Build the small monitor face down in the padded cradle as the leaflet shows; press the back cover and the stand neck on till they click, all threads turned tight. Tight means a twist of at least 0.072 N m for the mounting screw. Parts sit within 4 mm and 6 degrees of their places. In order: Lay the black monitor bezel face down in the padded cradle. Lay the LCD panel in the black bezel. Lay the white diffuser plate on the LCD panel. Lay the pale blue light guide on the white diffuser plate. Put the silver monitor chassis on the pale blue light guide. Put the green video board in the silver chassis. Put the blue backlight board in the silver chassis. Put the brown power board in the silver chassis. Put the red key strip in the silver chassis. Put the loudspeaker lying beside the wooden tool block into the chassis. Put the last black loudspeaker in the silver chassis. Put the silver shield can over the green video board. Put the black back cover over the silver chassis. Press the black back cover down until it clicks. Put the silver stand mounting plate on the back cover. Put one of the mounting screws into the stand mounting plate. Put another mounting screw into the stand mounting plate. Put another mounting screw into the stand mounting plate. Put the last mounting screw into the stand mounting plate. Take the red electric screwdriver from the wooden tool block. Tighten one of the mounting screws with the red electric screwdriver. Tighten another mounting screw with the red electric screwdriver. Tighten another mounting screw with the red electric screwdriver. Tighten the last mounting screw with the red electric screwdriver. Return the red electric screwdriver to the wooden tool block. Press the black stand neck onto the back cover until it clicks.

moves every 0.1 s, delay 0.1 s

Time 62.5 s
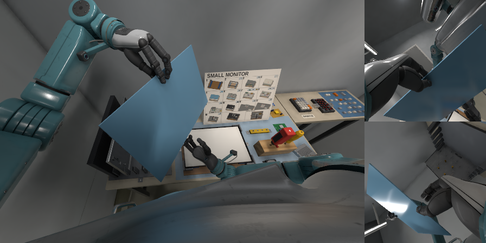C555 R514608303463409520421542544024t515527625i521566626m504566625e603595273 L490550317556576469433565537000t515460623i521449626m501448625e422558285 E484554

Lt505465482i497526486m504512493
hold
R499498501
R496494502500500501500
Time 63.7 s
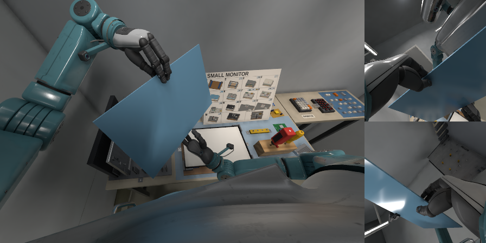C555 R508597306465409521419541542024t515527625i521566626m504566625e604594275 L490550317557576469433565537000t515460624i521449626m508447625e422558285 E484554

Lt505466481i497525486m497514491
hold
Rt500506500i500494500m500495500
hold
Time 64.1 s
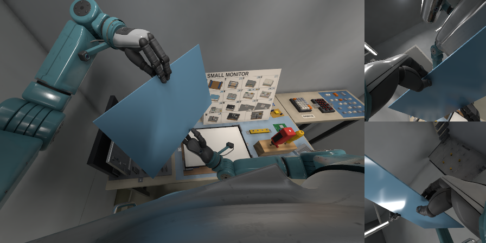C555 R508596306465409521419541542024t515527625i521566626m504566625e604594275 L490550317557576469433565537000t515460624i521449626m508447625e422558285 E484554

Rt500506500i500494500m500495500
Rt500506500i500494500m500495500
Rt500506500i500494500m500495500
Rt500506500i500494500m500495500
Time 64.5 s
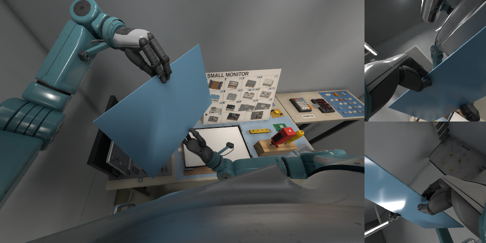C555 R508596306465409521419541542011t515534625i521559626m504561625e604594275 L490550317557576469433565537000t515460624i521449626m508447625e422558285 E484554

Rt500506500i500493500m500495500 Lt506466482m497515491
Rt500506500m500495500
Rt501508498i499494498m500498499
Rt503523490i498486493m501494496
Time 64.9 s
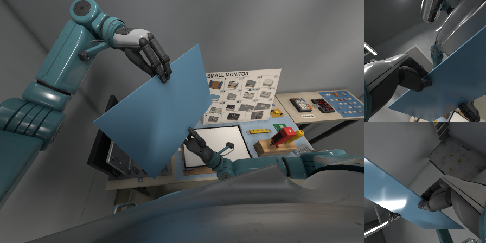C555 R508597306465409521419541542001t515539626i521554627m504556626e604594275 L490550317557576469433565537000t515460624i521449626m507447625e422558285 E484554

Rt505535481i498478488m501490493
Rt506537478i498475486m501487493
Rt506537479i499474486
Rt506536480 Lt503482492i498513494m498509495
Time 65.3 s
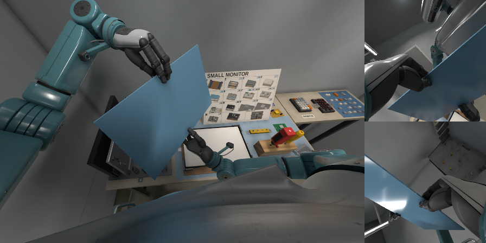C555 R508596306465409521419541542000t515542624i521553626m504555625e604594275 L490550317557576469433565537000t515460624i521449626m507447625e422558285 E484554

Lt501500500i500501500m500501500
Lt500501500i500499500m501499500
Lt500501500i501499500m501498500
L500500500t500501499i500498499m501498499
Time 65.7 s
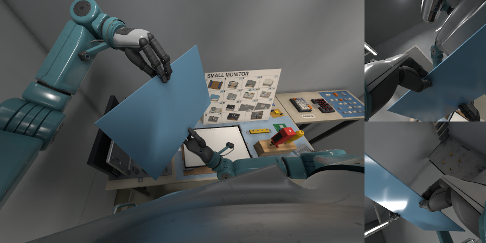C555 R508597306465409521419541542000t515541624i521553626m504555625e604594275 L490550317557576469433565537001t515462624i521447626m507446626e422558285 E484554

Lt500501500i500497500m500497500
Lt500508500i500488499m500491500
Lt500510500i500489500m498492500
Lt500510500i500492500m498494500
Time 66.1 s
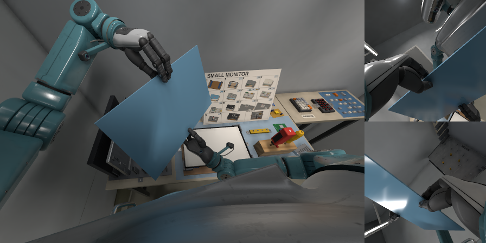C555 R508597306464409521419541542000t515541624i521553626m504555625e604594275 L490550317557576469434565537008t515465624i521443626m508442625e422558285 E484554

Lt500507500m498498500
L499498500m498499500
L498493501t500501500
R503503499498503500500 L494486504t500499500
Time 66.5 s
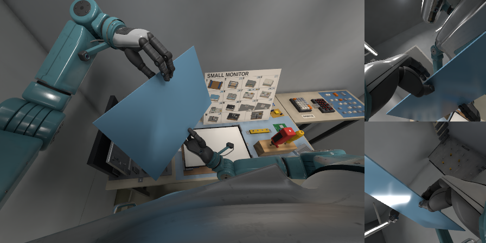C555 R508597306464409521419541542000t515541624i521553626m504555625e604594275 L490550317557576469434565537025t515476624i521435626m505436625e422557285 E484554

R510512497495508499500 L490480506500500501500t500498500
R521524493489515497500e506504479 L482491507501497504500t500505500i500494500m500493500e491485500
R532536490483524495500 L473515508502493508500t500504500e478498493
R538544488479529492500 L464536508502490511500t500502500e470509487
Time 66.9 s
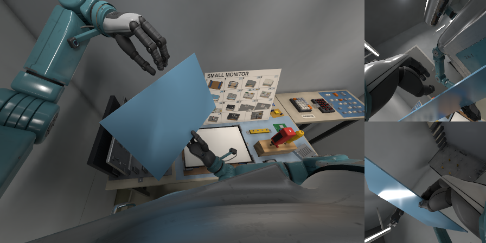C555 R512602306465412532425547547000t515541624i521553626m504554624e605595270 L485545319556577470432563536026t515476624i521434626m504435625e421552286 E484554

R540546487478529489500 L460546507502489513500
R540546487476527486500t505538478m501490495 L460548507503489514500i500499500
R540545488474526484500 L461548508503489514500
R540544489473523483500 L461548508503489514500
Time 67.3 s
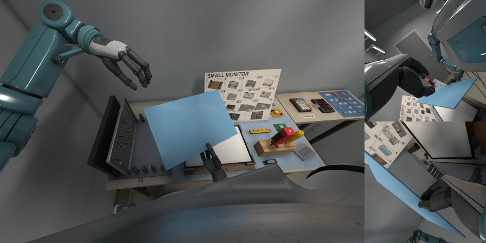C555 R529622302473434570456573552000t516540625i521553625m504554624e609596254 L469562323545587480417549526034t515478624i521429626m504429625e409557280 E484554

R539543490472520482500 L461548508503489514500
R536541491472517482500e505495489 L461548508503489514500e480506483
R533539492474514483500e503497496 L461548508503489515500
R524532495481510487500 L461548508503489515500
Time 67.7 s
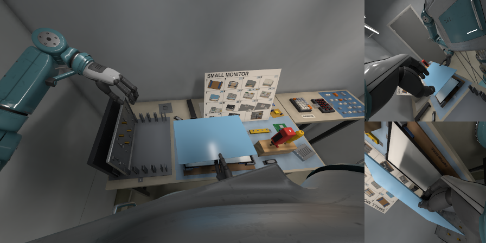C555 R546642299485474596492596525000t516540625i521553625m505554624e612594245 L452583327529595490406530514034t515478624i521429626m504429625e400561272 E484554

R512523498490505494500 L462548508503489514500
R503512500 L462547509503489513500
R500504501501501500500 L462547508503490513500
L471540506503492511500
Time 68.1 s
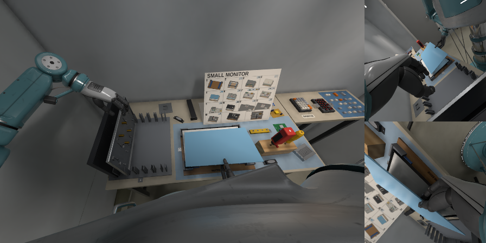C555 R553654297492494600505600506000t516540625i521553625m505554624e611594245 L435603330510599497401510498034t515478624i521429626m504429625e395565266 E484554

R500499501501500500500 L484527503502495507500
L495514501
L499506500
R500500500
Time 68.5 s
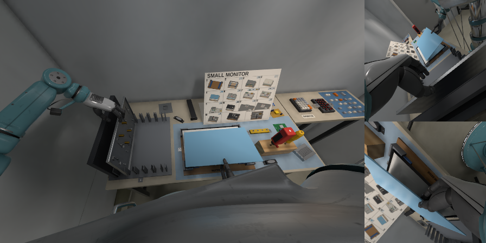C555 R553654298493494600505600506000t516540625i521553625m505554624e611594245 L426616332500600500400500491034t515478624i521429626m504429625e394568264 E484554

hold
L500499500
hold
R500499500
R500498500 L500499500
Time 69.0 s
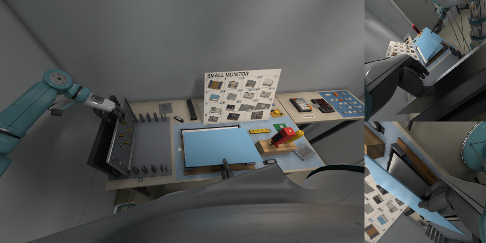C555 R553654298493494600505600506000t516540625i521553625m505554624e611594245 L426616332500600500400500491034t515478624i521429626m504429625e394568264 E484554

hold
hold
hold
R502503501501500501500
R503507501501499502500
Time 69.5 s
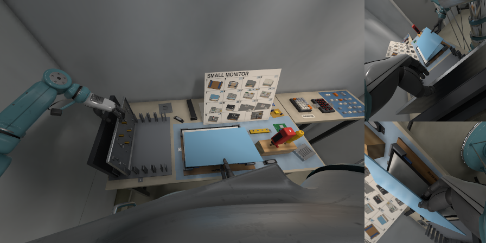C555 R553654297493494600505600506000t516540625i521553625m505554624e611594245 L426616332500600500400500491034t515478624i521429626m504429625e394568264 E484554

R504512502501499502500
R503515502501499502500
R501514501501499502500
R501511500501498501500
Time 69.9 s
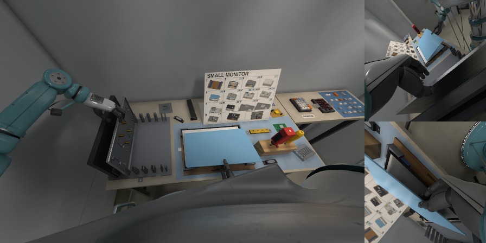C555 R554658298492494599502600506000t515540625i521553625m505554624e611595245 L426616332500600500400500491034t515478624i521429626m504429625e394568264 E484554

R501506500501497501500
R501502500501496501500
R501500500500496501500
R501500500500496501500
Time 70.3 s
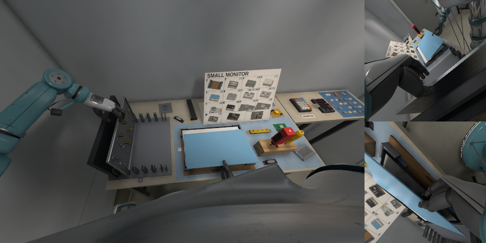C555 R554662298488493599500600507000t516540625i521553625m505554624e611595246 L426616332500600500400500491034t515478624i521429626m504429625e394568264 E484554

R500502500501497502500m499490496
R500505500501499504500
R499505500500500504500
R499504500500501504500
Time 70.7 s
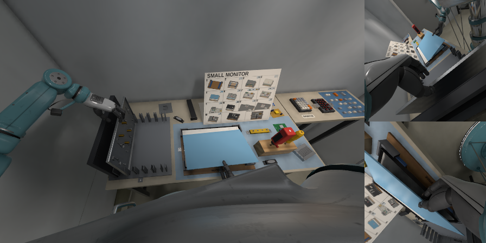C555 R554663298484493599496600506000t515540625i521553625m504554625e612594247 L426616332500600500400500491034t515478624i521429626m504429625e394568264 E484554

hold
R500501500501500501500
hold
hold
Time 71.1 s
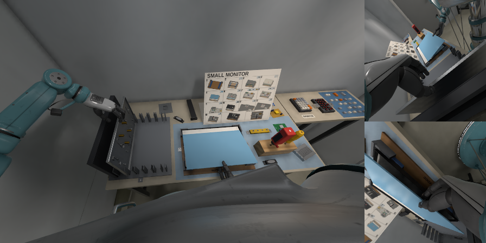C555 R554664298485493599493600506000t515540624i521552625m503554625e611594247 L426616332500600500400500491034t515478624i521429626m504429625e394568264 E484554

R500501500497500500500
R500502500493501499500
R500504500489501498500
R500506499485501498500
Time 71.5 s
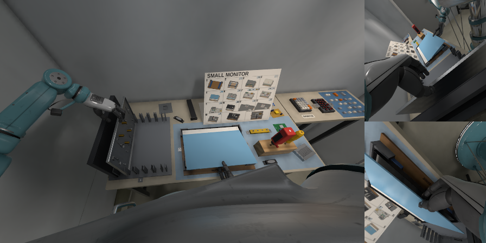C555 R554665298486498599494600501000t515541624i521552625m503554625e612594248 L426616332500600500400500491034t515478624i521429626m504429625e394568264 E484554

R500506499483501498500
R499506499483501497500
R499507499482502497500
R499507499483502498500
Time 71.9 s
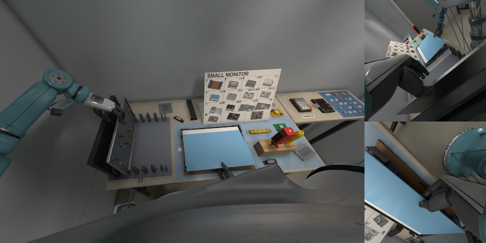C555 R554669298488522597497597478000t515542624i521553626m503555626e614591251 L426616332500600500400500491034t515478624i521429626m504429625e394568264 E484554

R499505499486501498500
R500503499490500499500t504527487i498479490m501491496
R500502499494500499500t501509496i499492497m500497498
Rt500499500i499500500m500500499
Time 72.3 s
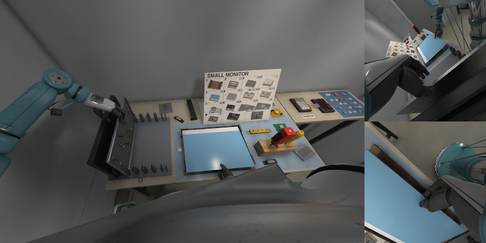C555 R554671297490541591500591459000t515543624i521554626m503555626e614590256 L426616332500600500400500491034t515478624i521429626m504429625e394568264 E484554

Rt500499500i500501500m500501500
Rt500499500i500502500m500502500
Rt500499499i500502499m500503500
Rt500496500i500505500m500505500
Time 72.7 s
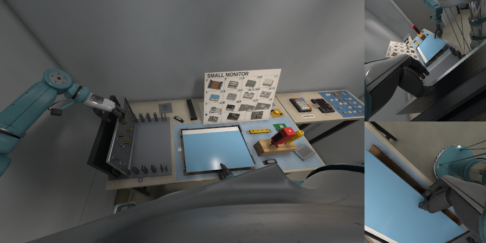C555 R554672297490543590500590457002t514539624i521555626m503557626e614590257 L426616332500600500400500491034t515478624i521429626m504429625e394568264 E484554

Rt501494500i500505500
Rt501494500m501502500
Rt501497500
Rm501499499
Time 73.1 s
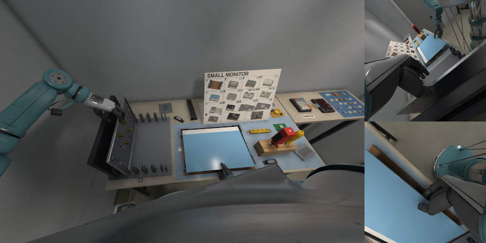C555 R554672297490543590500590457012t515533624i521560626m503561626e614591257 L426616332500600500400500491034t515478624i521429626m504429625e394568264 E484554

R500499497t500501500
R501498493500500499500
R502497488500500498500
R502495486501500497500i500499499
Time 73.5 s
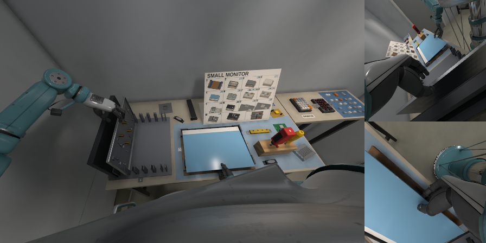C555 R554672296491543590501590457012t515533624i521561626m504560625e614590256 L426616332500600500400500491034t515478624i521429626m504429625e394568264 E484554

R500493488
R498492493500500498500
R497493500
R497495506
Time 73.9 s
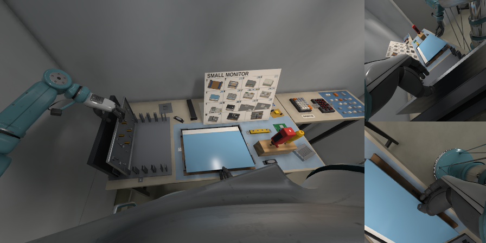C555 R555669291492543590504590457011t515533624i521560625m504560625e615590254 L426616332500600500400500491034t515478624i521429626m504429625e394568264 E484554

R497497510
R498499512
R499499513
R499499514
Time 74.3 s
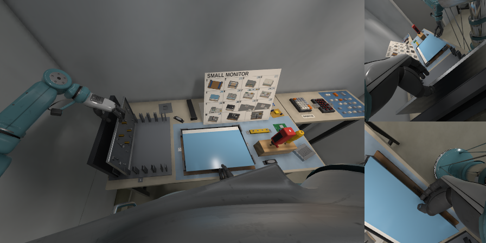C555 R553668294492543590504590457012t515533624i521560625m504560625e614591256 L426616332500600500400500491034t515478624i521429626m504429625e394568264 E484554

R499499512
R499500510
R500500508i500501501
R500500506
